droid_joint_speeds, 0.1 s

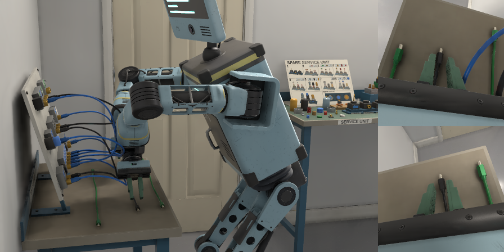R joints 115 30 -122 111 -108 106 -4, 413 -284 43, 0 -71 -70, -100 0 -1, 21. L joints 122 10 -129 103 -91 96 1, 415 191 44, 0 70 -71, 100 0 0, 21. Torso joints 416. Base. Camera 611 1815 674, -22 -95 -23, -97 22 1

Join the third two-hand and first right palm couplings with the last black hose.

[-0.11, 0.10, -0.13, -0.07, -0.21, -0.15, -0.05, 0.81, -0.11, 0.09, -0.13, -0.01, -0.17, -0.11, 0.00, 0.81, 0.000, 0.000, 0.000, 0.00]
